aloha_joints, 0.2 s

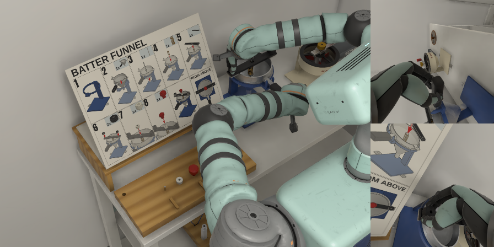R joints 84 47 -84 85 82 -91 121, 597 -192 220, -1 2 -100, 86 -51 -1, 20, tips 13 24 104, 20 55 105, 6 58 105. L joints 91 -5 -93 71 41 -51 37, 443 -270 186, 71 0 -71, 0 100 0, 18, tips 12 -24 104, 17 -54 105, 3 -55 104. Torso joints 328. Base. Camera -239 542 1230, 55 -37 -75, -57 -82 -1
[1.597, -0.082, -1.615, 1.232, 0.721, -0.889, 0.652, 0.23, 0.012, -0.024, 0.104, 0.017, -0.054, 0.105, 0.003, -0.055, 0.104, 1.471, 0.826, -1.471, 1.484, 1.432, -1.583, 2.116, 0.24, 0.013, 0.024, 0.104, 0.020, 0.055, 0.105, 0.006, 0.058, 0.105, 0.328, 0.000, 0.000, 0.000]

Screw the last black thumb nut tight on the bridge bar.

[1.597, -0.080, -1.615, 1.232, 0.720, -0.888, 0.651, 0.05, 0.013, -0.048, 0.095, 0.017, -0.037, 0.098, 0.003, -0.046, 0.101, 1.553, 0.661, -1.554, 1.265, 1.715, -1.902, 2.612, 0.06, 0.013, 0.027, 0.103, 0.020, 0.053, 0.104, 0.006, 0.055, 0.104, 0.328, 0.000, 0.000, 0.000]
